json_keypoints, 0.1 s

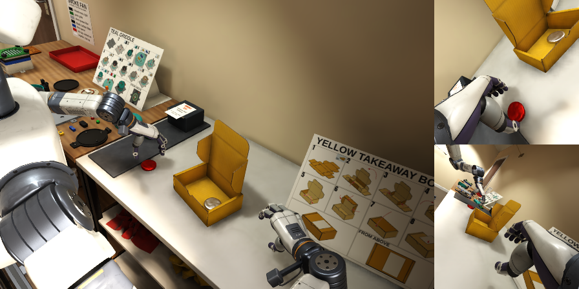R 526 -271 916, 16 56 -81, 23 78 59, 60, tips 15 9 124, 21 84 125, 4 84 126, -13 85 122, -28 87 109. L 431 233 870, 0 0 -100, -97 23 0, 75, tips 15 -2 125, 21 -92 125, 4 -92 125, -13 -92 121, -28 -94 107. Base. Camera 72 -609 1575, 50 64 -59, 81 -58 6
{"right": {"points": [506.8, -338.9, 1013.4, 517.0, -302.1, 892.8, 535.4, -240.1, 939.8], "thumb": [14.8, 9.2, 123.9], "index": [21.0, 84.0, 125.0], "middle": [3.8, 84.2, 125.5], "ring": [-12.8, 84.8, 121.7], "little": [-28.0, 87.1, 109.4]}, "left": {"points": [431.1, 233.4, 990.1, 384.7, 244.0, 870.1, 477.3, 222.0, 870.2], "thumb": [14.5, -1.9, 124.5], "index": [21.0, -92.1, 125.2], "middle": [3.7, -92.1, 125.1], "ring": [-12.6, -91.9, 121.3], "little": [-27.7, -93.5, 107.4]}, "base": [0.0, 0.0, 0.000]}

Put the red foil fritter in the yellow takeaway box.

{"right": {"points": [507.0, -339.0, 1013.1, 517.2, -302.3, 892.5, 535.6, -240.1, 939.6], "thumb": [14.9, 9.0, 123.9], "index": [21.0, 83.7, 125.1], "middle": [3.8, 83.4, 124.7], "ring": [-12.9, 84.4, 121.7], "little": [-28.0, 86.9, 109.5]}, "left": {"points": [431.6, 239.7, 972.1, 384.3, 243.7, 852.1, 478.9, 234.8, 852.1], "thumb": [14.6, -2.0, 124.6], "middle": [3.8, -92.1, 125.5], "little": [-27.7, -93.7, 107.3]}, "base": [0.0, -0.1, 0.000]}
